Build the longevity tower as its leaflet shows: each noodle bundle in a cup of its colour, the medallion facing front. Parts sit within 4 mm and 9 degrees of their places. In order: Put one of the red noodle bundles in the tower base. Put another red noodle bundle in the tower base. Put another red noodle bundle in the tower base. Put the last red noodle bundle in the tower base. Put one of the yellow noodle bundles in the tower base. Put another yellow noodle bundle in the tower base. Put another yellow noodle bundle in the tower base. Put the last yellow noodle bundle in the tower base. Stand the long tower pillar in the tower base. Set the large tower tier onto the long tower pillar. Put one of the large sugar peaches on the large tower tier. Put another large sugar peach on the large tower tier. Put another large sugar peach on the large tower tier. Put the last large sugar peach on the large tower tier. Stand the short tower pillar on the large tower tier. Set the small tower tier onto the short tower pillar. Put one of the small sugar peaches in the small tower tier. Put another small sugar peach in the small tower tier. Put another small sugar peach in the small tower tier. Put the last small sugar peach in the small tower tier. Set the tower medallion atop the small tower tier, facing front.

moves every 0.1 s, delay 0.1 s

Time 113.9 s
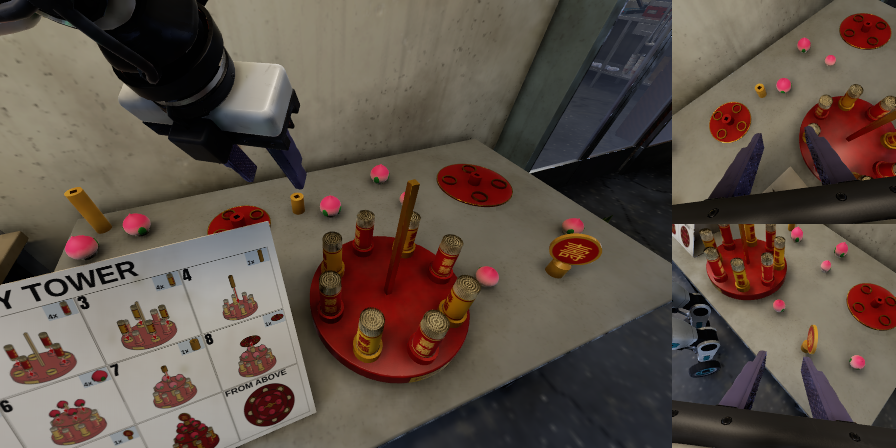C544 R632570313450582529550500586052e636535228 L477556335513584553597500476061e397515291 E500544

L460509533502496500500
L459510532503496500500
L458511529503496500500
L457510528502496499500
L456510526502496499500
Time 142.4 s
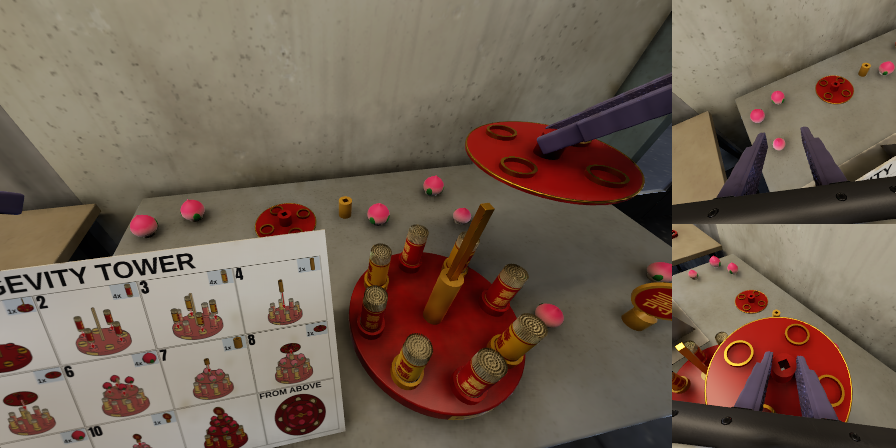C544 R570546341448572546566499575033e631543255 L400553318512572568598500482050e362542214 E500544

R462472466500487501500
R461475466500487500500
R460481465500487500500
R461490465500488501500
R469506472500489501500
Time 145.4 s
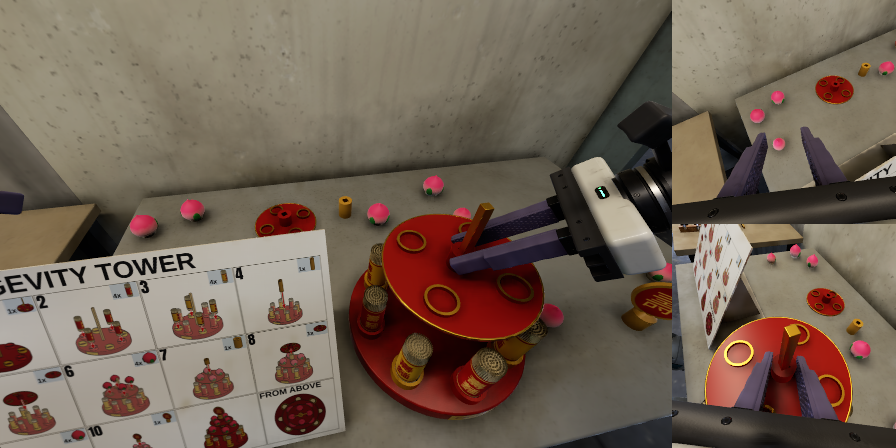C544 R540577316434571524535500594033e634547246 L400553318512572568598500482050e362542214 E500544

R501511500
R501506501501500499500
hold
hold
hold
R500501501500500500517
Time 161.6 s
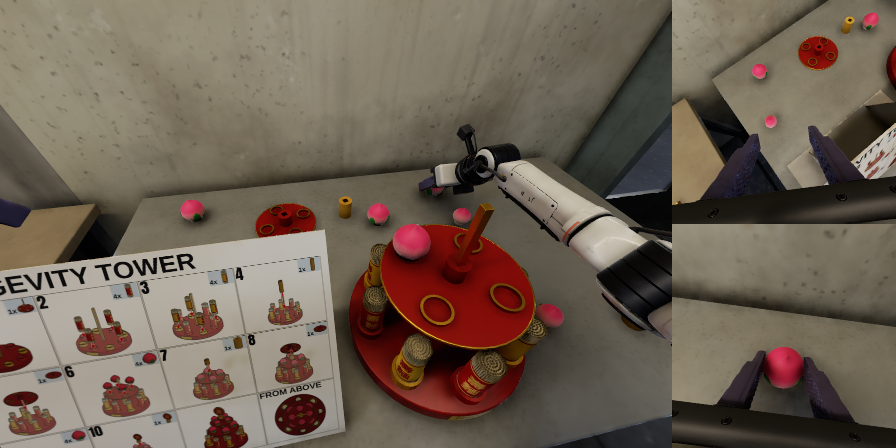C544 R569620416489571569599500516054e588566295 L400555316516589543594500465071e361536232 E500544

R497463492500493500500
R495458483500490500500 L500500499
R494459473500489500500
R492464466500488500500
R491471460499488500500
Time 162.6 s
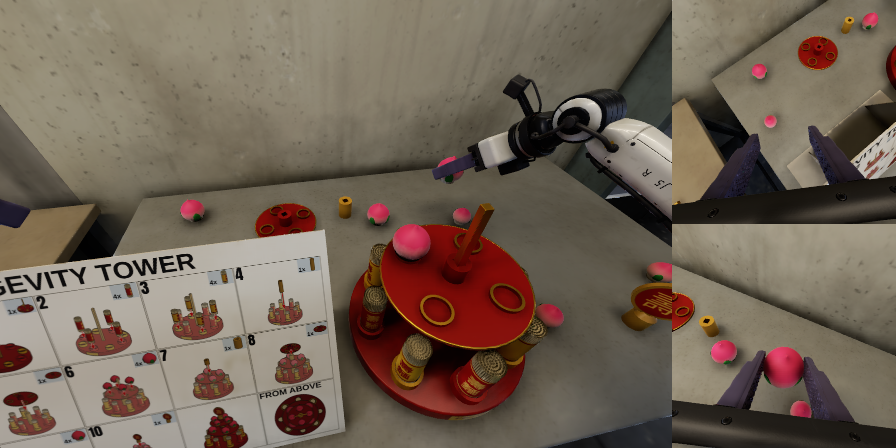C544 R562587385466572561587499549054e615559278 L400555316516589543594500465071e360536232 E500544

R490485452499488501500
R490485451499488501500
R490485451499488500500
R490486451499488500500
R490487451499488501500
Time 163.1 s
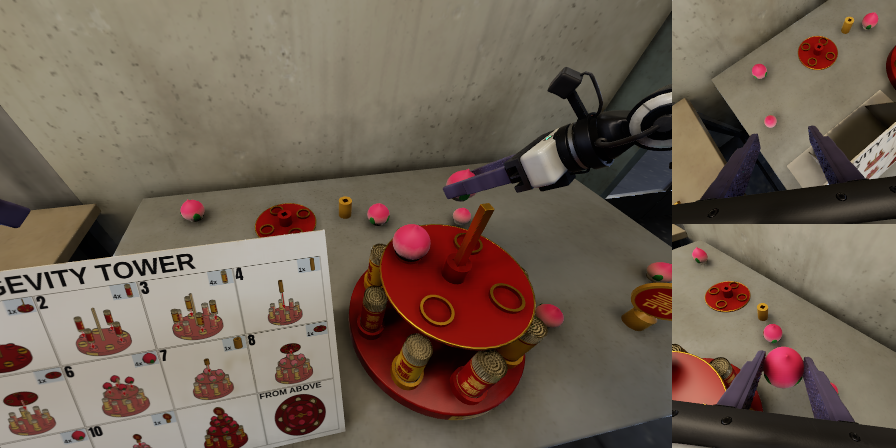C544 R556579358454572552575500567054e626555264 L400555316516589543594500465071e360536232 E500544

R491487452499488501500
R492490457499489500500
R493494464499491500500
R495501476499494501500
R497507488500497501500
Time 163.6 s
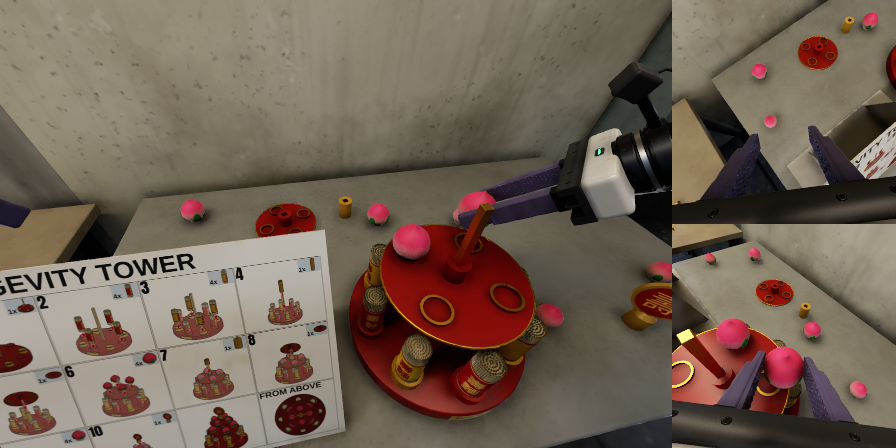C544 R552573334445572541560500580054e633549250 L400555316516589543594500465071e361536232 E500544

R498506495
hold
R500500500
hold
R500501500
R501505500
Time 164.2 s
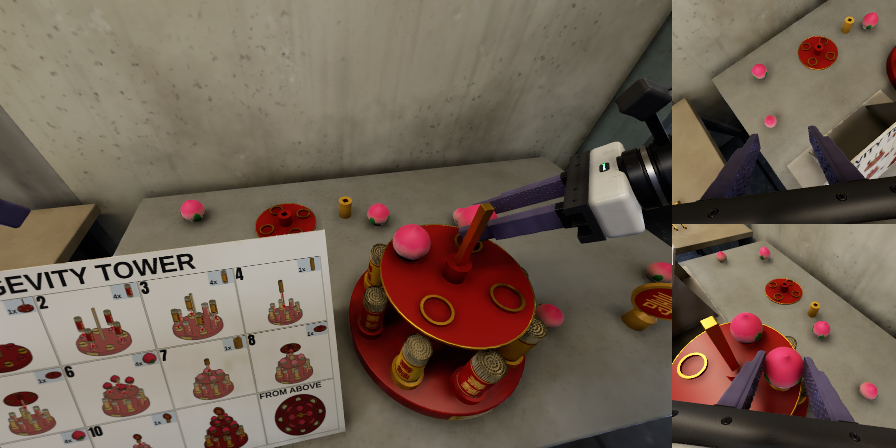C544 R551575331443572540558501582054e634548247 L400555316516589543594500465071e360536232 E500544

R501509500
R500511500
R500510500
R500508500
R500505500
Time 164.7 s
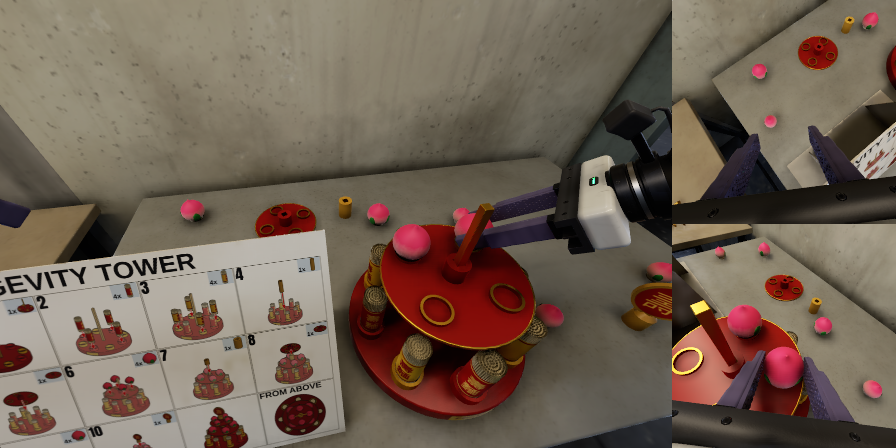C544 R551580331443572540558501582054e634548246 L400555316516589543594500465071e361536232 E500544

R500502500
hold
hold
R500500500500500500517
hold
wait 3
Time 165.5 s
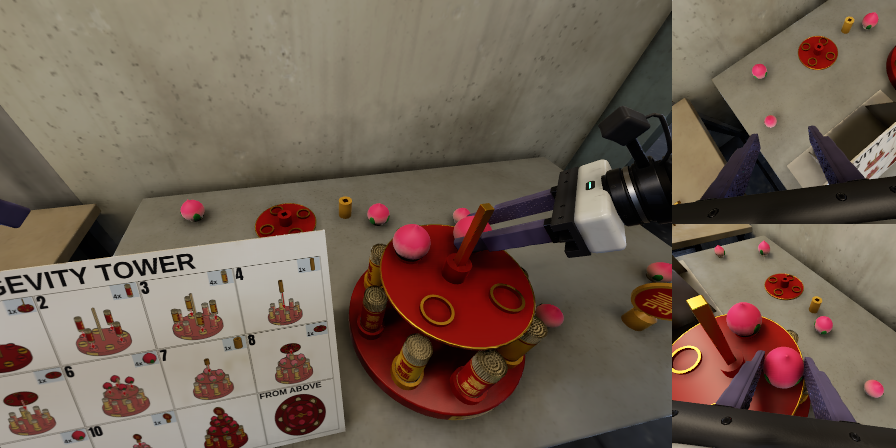C544 R551581331443572540558501582067e634548245 L400555316516589543594500465071e361536232 E500544

hold
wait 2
R500488500
R499476502500499500500e498497509
R494469511500497500500e492502526
R488470522500496500500
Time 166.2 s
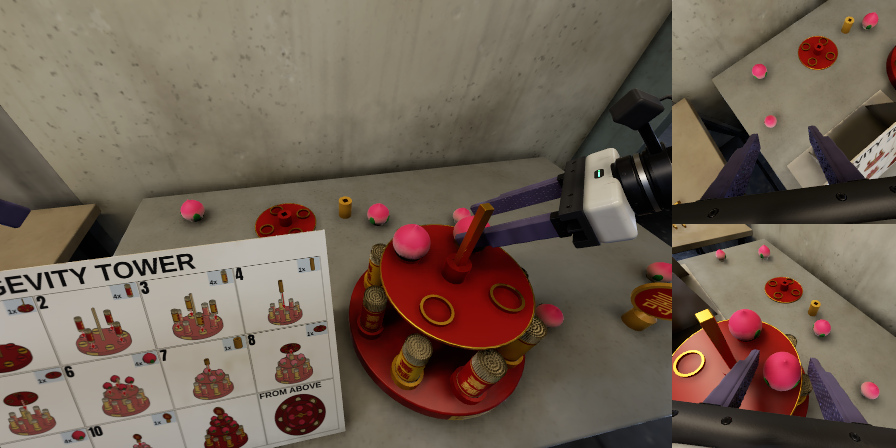C544 R551576331443572540557501582071e634548247 L400555316516589543594500465071e360536232 E500544

R482484533500496500500
R479500540500496500509
R478512542501495500500
R479518542501495499500
R480522541501496499500
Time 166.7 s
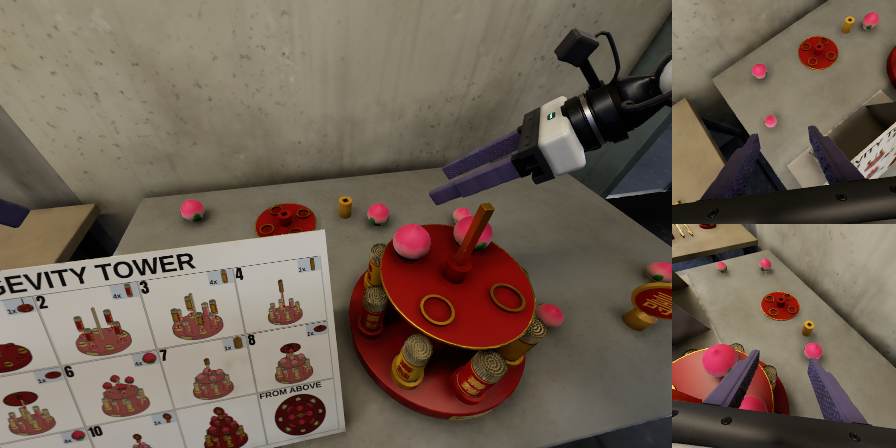C544 R541570349439572534550501587071e622554271 L400555316516589543594500465071e361536232 E500544

R480524540501497500500
R481525539501497500500
R482527539501496500500
R482530537501496500500
R484532534502497500500
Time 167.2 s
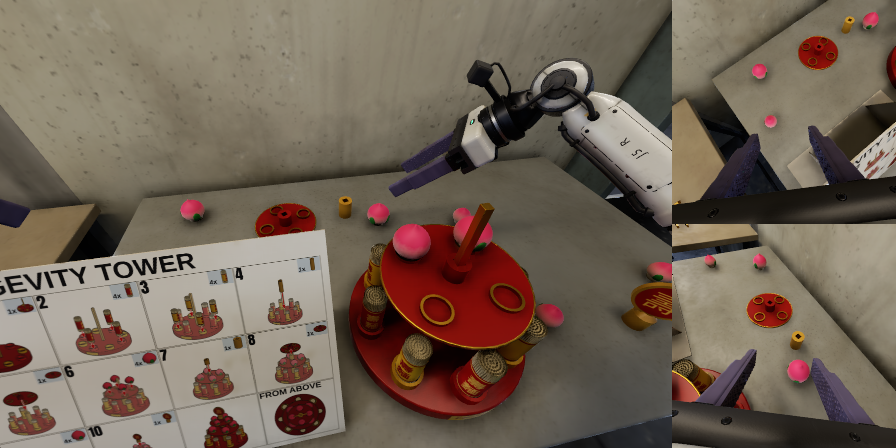C544 R530583371437572528541501591080e604558289 L400555316516589543594500465071e361536232 E500544

R488532527502497500500
R492531519501498499500
R496526511501499499500
R500520505
R501511502
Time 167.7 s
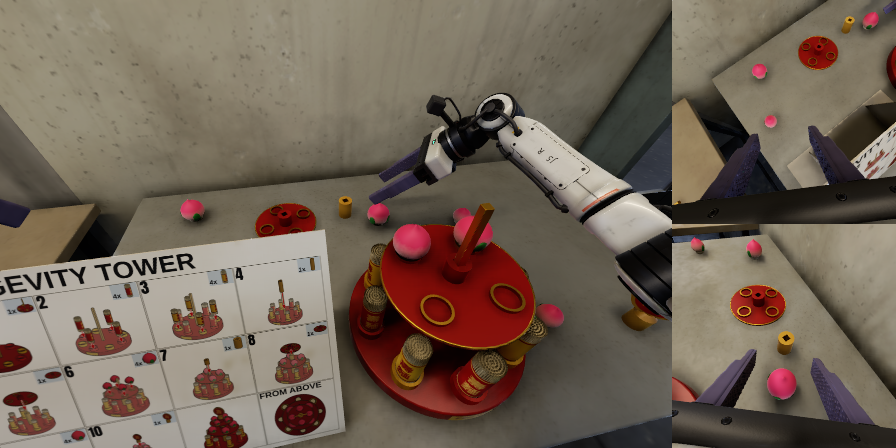C544 R524599384435572524535500594080e590561296 L400555316516589543594500465071e361536232 E500544

hold
R500501500500500500500
hold
hold
R501512500
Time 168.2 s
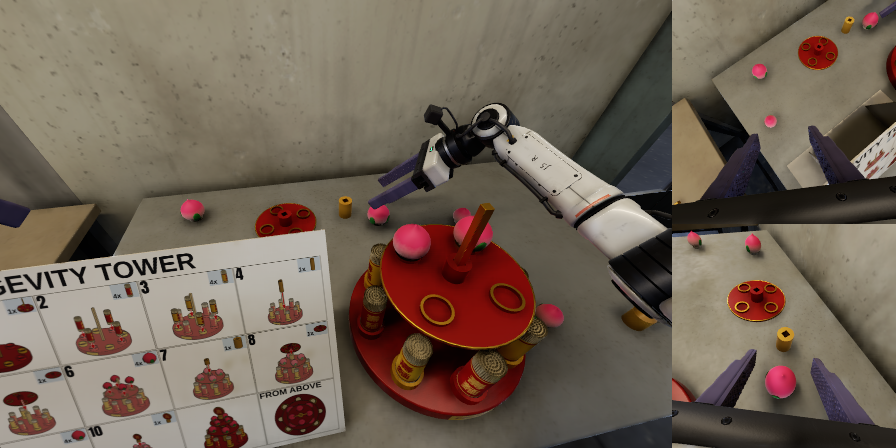C544 R524602384435572525536500593080e589562296 L400555316516589543594500465071e361536232 E500544

R502524501
R501531501
R500531501
R500526500
R500518500500501500460
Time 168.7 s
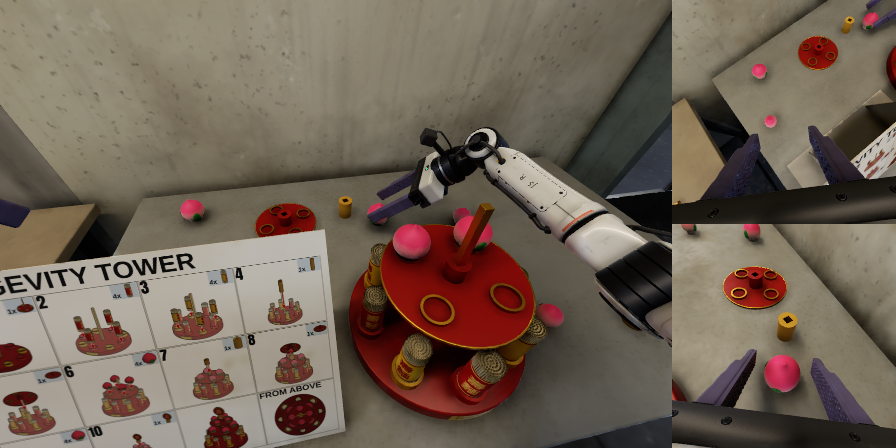C544 R524615385435572525535500594080e587567295 L400555316516589543594500465071e360536232 E500544

R500510500500501500460
R500505500500500500460
hold
hold
R500500500500500500460
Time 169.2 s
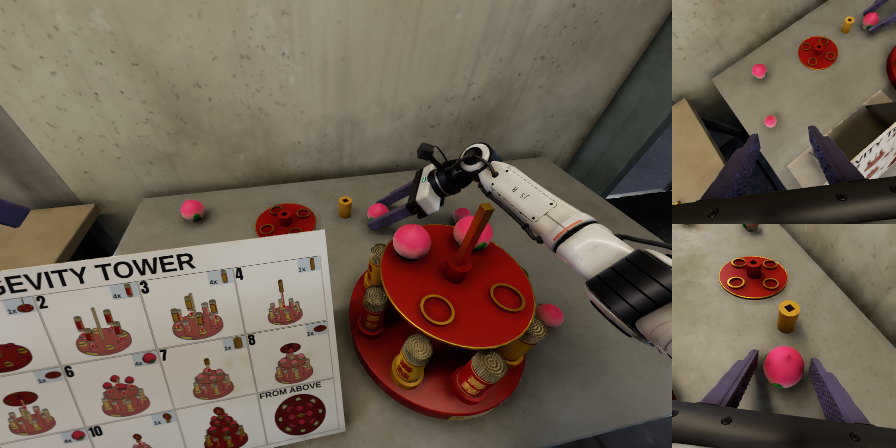C544 R524620385435572525536500593064e586569295 L400555316516589543594500465071e361536232 E500544

R500500500500500500490
R500500500500500500490
R500500500500500500490
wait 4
R500487500
R501473499500499500500
R504459497500498500500
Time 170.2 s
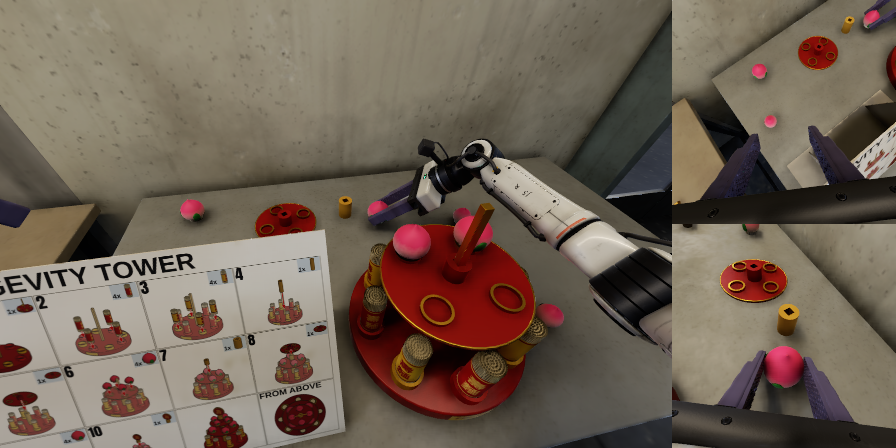C544 R524616384435572525536500593053e587569295 L400555316516589543594500465071e360536232 E500544

R507451493500497500500
R512450488500497500500
R518453484500497500500
R524458479500496501500
R528463475499496501500
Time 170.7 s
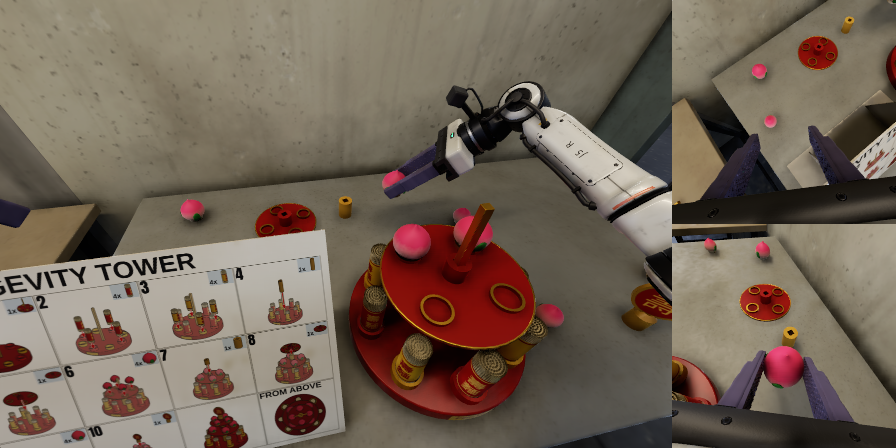C544 R531591378434572522531499595053e596559294 L400555316516589543594500465071e361536232 E500544

R532470472499496500500
R534474469500496500500
R533476465500496501500
R531477462499496501500
R527478459499496500500
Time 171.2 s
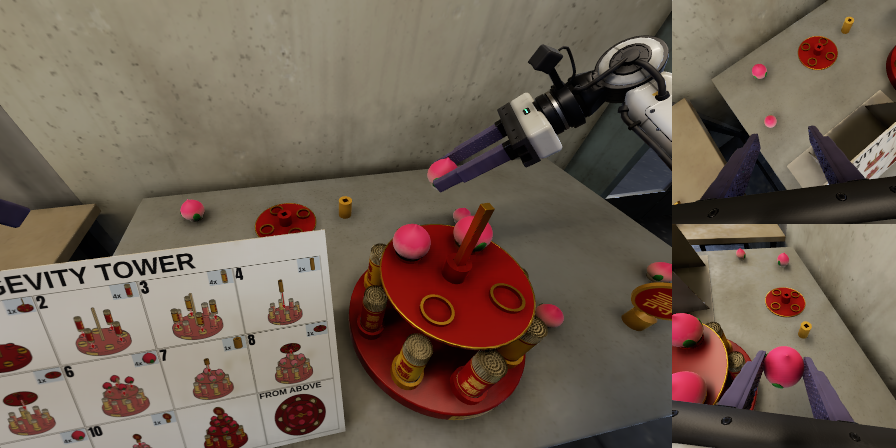C544 R549575361433572518525499597053e612555283 L400555316516589543594500465071e360536232 E500544

R521478457499496500500
R515477455499496500500
R510477453499496500500
R504478451499496501500
R500479450499496501500
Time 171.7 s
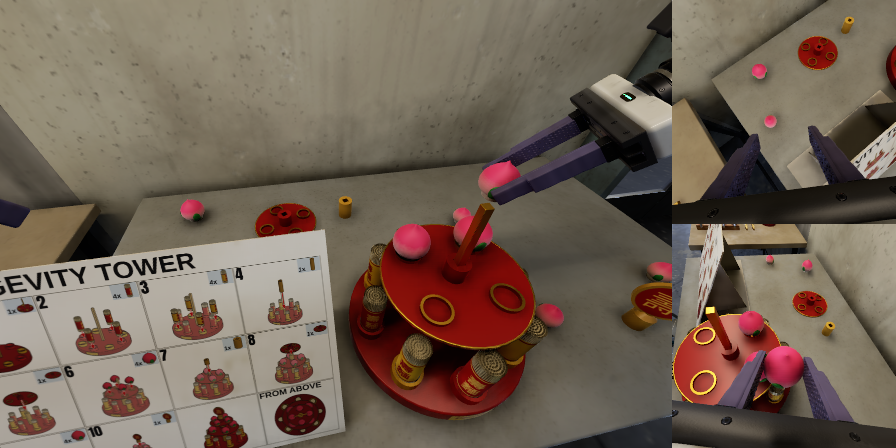C544 R558562336432572514519499598053e625551267 L400555316516589543594500465071e360536232 E500544

R497484449500496500500
R494492449500496501500
R494509454499496501500
R496525461499496501500
R497534475499497501500
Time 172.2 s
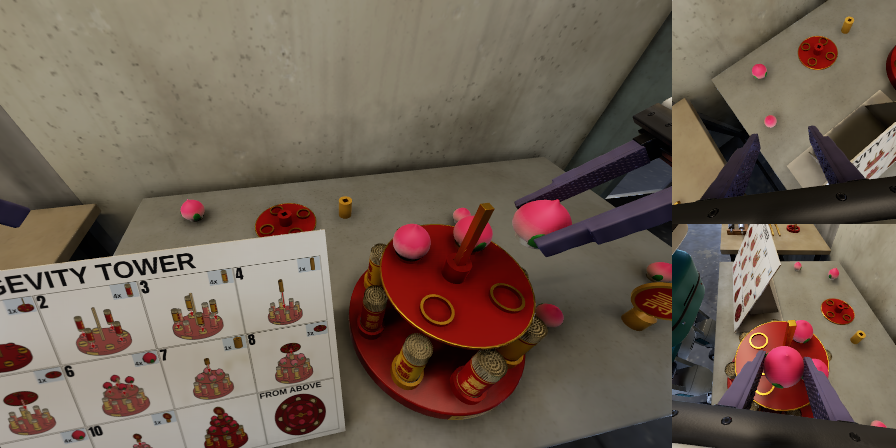C544 R556560309431572509513499599053e634545246 L400555316516589543594500465071e360536232 E500544

R499535488499498501500
R500529496500498500500
R500520499
R500510500
hold
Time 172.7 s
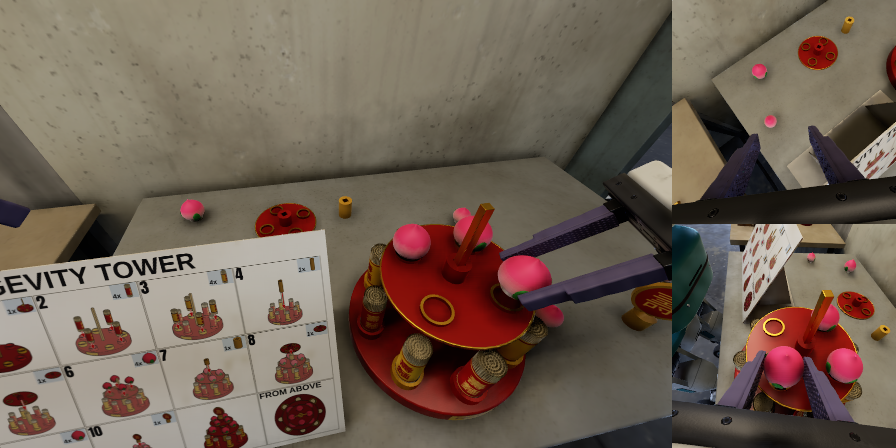C544 R555575304431572507509500600053e636539234 L400555316516589543594500465071e360536232 E500544

hold
R500500500
R500501500
R500504500499500500500
R500508501
R500510501
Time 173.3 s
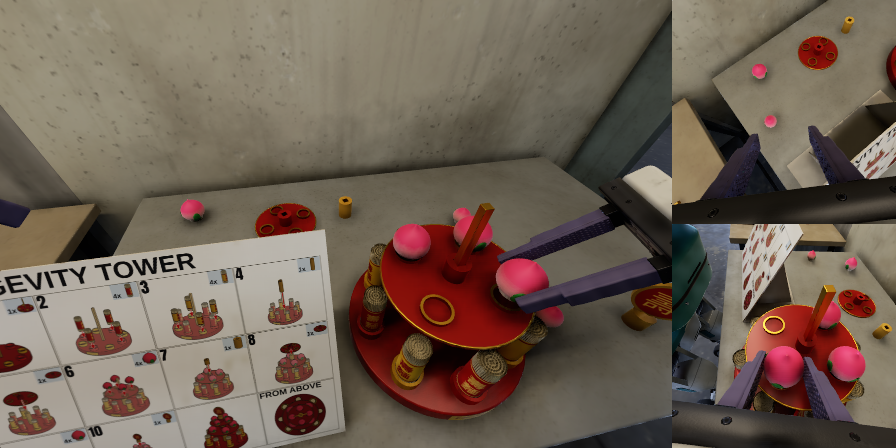C544 R555577304431572506509500600053e636539234 L400555316516589543594500465071e360536232 E500544

R500510500
R501507499
R501505500
hold
hold
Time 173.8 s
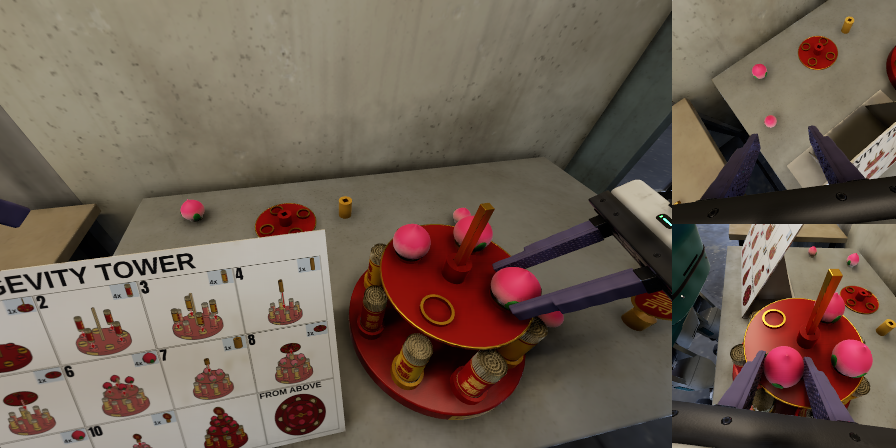C544 R555581304431572506509500600053e636539234 L400555316516589543594500465071e360536232 E500544

hold
R499500500500500500517
hold
hold
hold
hold
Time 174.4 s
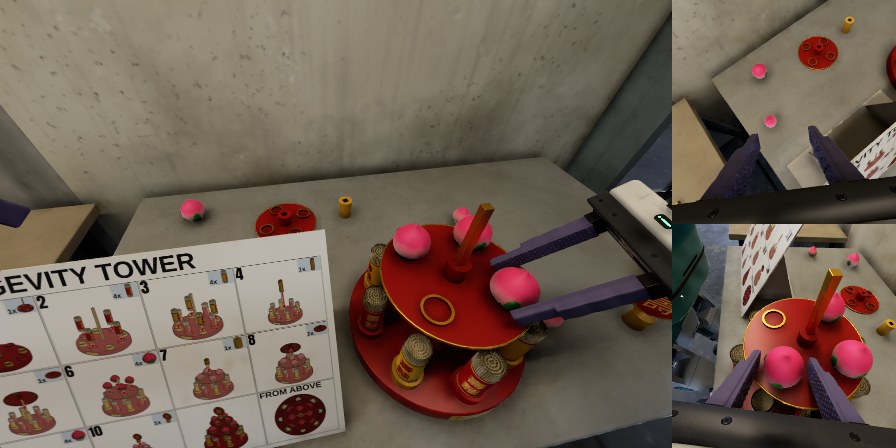C544 R555581304431572506509500600070e636539234 L400555316516589543594500465071e360536232 E500544

hold
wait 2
R501489500
R504477500500501500500
R515472502500504500500
R529472505500507500500
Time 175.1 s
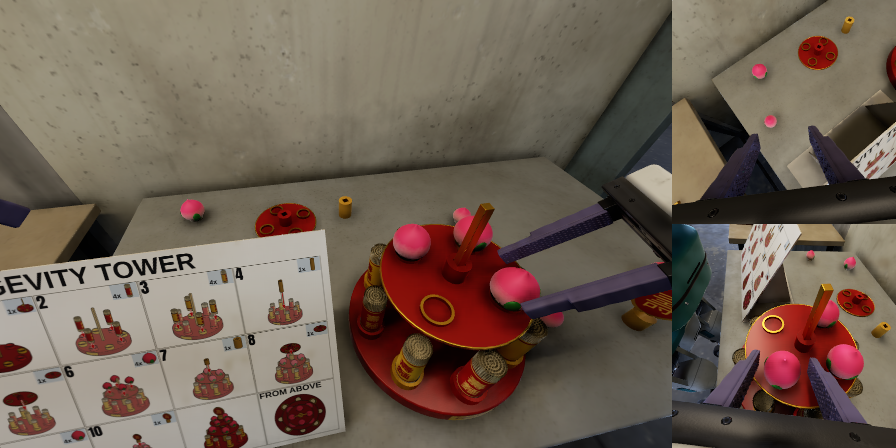C544 R557575304431572507511500599070e636539234 L400555316516589543594500465071e361536232 E500544

R539478506500508500500
R544487507500508500500
R546492507500507500500e498488484
R547495507500507500500e498491487
R548496507500508500500e498492489
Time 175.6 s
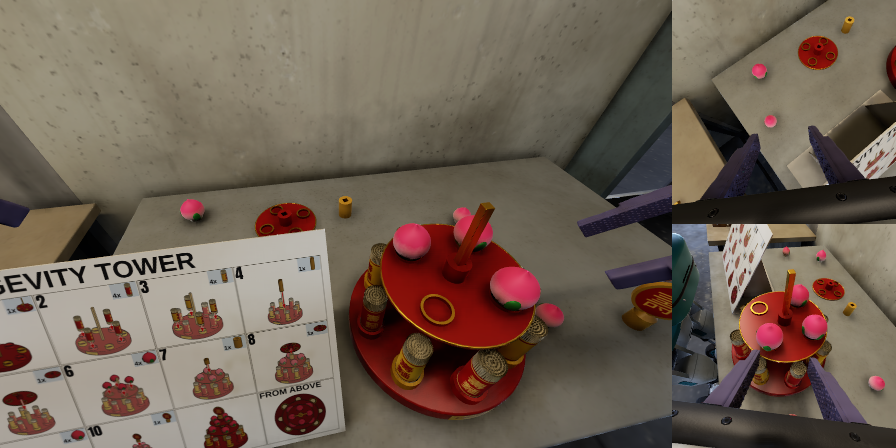C544 R580565308433572518525500597070e636530223 L400554316516589543594500465071e361536232 E500544

R548498507500508500500e499496493
R547499507500508500500
R547500507500508499500
R548501507499508499500
R547501507500508499500
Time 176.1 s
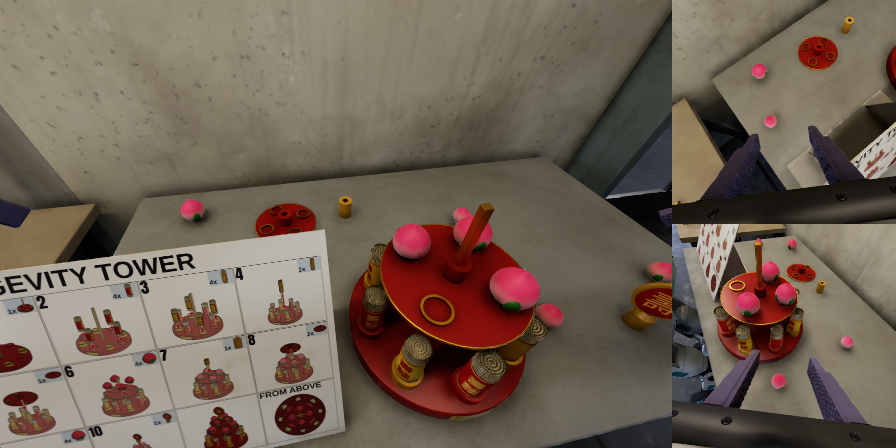C544 R607564311436572528540500592070e635528220 L400555316516589543594500465071e361536232 E500544

R541502506500507499500
R533505505500506499500
R521509504500504500500
R510511502500502500500
R504507501
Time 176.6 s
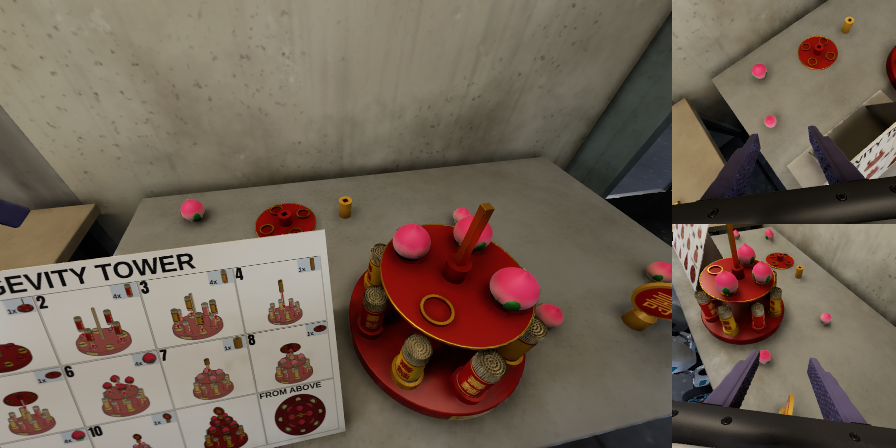C544 R625567314439571534550501587070e635530223 L400555316516589543594500465071e360536232 E500544

R501502500500501499500
hold
hold
B500500499
R500500500 B498500491
